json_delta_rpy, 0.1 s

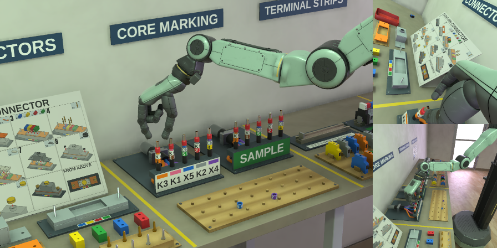R 761 317 166, -3 6 -100, 73 68 2, 13, tips 19 34 149, 21 78 150, 8 53 87, -14 49 78. Base. Camera -478 1261 804, 71 -60 -37, -65 -76 -3

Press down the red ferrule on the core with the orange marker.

{"arm": {"position": {"x": 0.3, "y": -0.2, "z": 0.8}, "rotation": {"roll": -1.0, "pitch": -0.2, "yaw": -3.7}}}
